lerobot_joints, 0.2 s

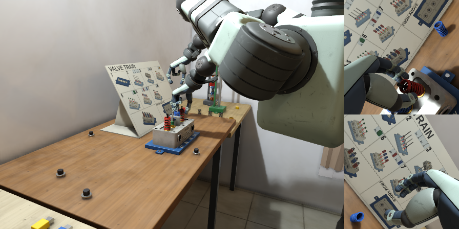R joints 120 23 46 69 31 -23 -59, 662 -153 191, 0 1 -100, 86 52 0, 34, tips 12 16 104, 20 63 105, 5 63 105, -8 34 55. L joints 120 -16 55 85 65 1 24, 521 -56 105, 0 0 -100, -97 -25 0, 25, tips 13 -20 104, 20 -58 105, 5 -58 105, -8 -36 48. Torso joints 715. Base. Camera -137 584 350, 72 -64 -27, -66 -75 3
{"right_j1.pos": 120.5, "right_j2.pos": 22.7, "right_j3.pos": 46.2, "right_j4.pos": 68.6, "right_j5.pos": 30.9, "right_j6.pos": -23.2, "right_j7.pos": -58.8, "right_grip.pos": 42, "right_thumb_x.pos": 12.0, "right_thumb_y.pos": 16.0, "right_thumb_z.pos": 104.2, "right_index_x.pos": 20.0, "right_index_y.pos": 62.9, "right_index_z.pos": 105.2, "right_middle_x.pos": 5.1, "right_middle_y.pos": 62.9, "right_middle_z.pos": 104.9, "right_ring_x.pos": -8.0, "right_ring_y.pos": 33.6, "right_ring_z.pos": 55.3, "left_j1.pos": 119.8, "left_j2.pos": -16.0, "left_j3.pos": 55.2, "left_j4.pos": 84.5, "left_j5.pos": 64.9, "left_j6.pos": 1.4, "left_j7.pos": 23.5, "left_grip.pos": 31, "left_thumb_x.pos": 12.6, "left_thumb_y.pos": -20.3, "left_thumb_z.pos": 104.1, "left_index_x.pos": 19.6, "left_index_y.pos": -58.3, "left_index_z.pos": 105.2, "left_middle_x.pos": 5.3, "left_middle_y.pos": -58.1, "left_middle_z.pos": 104.8, "left_ring_x.pos": -8.4, "left_ring_y.pos": -35.7, "left_ring_z.pos": 48.2, "t1.pos": 714.5, "forward.pos": 0.0, "left.pos": 0.0, "turn_left.pos": 0.0}

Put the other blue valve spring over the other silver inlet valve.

{"right_j1.pos": 120.4, "right_j2.pos": 22.8, "right_j3.pos": 46.2, "right_j4.pos": 68.6, "right_j5.pos": 30.8, "right_j6.pos": -23.1, "right_j7.pos": -58.9, "right_grip.pos": 42, "right_thumb_x.pos": 12.2, "right_thumb_y.pos": 16.5, "right_thumb_z.pos": 104.4, "right_index_x.pos": 20.0, "right_index_y.pos": 62.9, "right_index_z.pos": 105.1, "right_middle_x.pos": 5.0, "right_middle_y.pos": 62.9, "right_middle_z.pos": 104.9, "right_ring_x.pos": -8.0, "right_ring_y.pos": 33.6, "right_ring_z.pos": 55.4, "left_j1.pos": 120.0, "left_j2.pos": -16.0, "left_j3.pos": 55.3, "left_j4.pos": 84.5, "left_j5.pos": 64.9, "left_j6.pos": 1.3, "left_j7.pos": 23.5, "left_grip.pos": 34, "left_thumb_x.pos": 12.7, "left_thumb_y.pos": -19.6, "left_thumb_z.pos": 104.1, "left_index_x.pos": 19.6, "left_index_y.pos": -58.8, "left_index_z.pos": 105.2, "left_middle_x.pos": 5.3, "left_middle_y.pos": -58.6, "left_middle_z.pos": 104.8, "left_ring_x.pos": -8.4, "left_ring_y.pos": -34.6, "left_ring_z.pos": 52.9, "t1.pos": 714.5, "forward.pos": 0.0, "left.pos": 0.0, "turn_left.pos": 0.0}
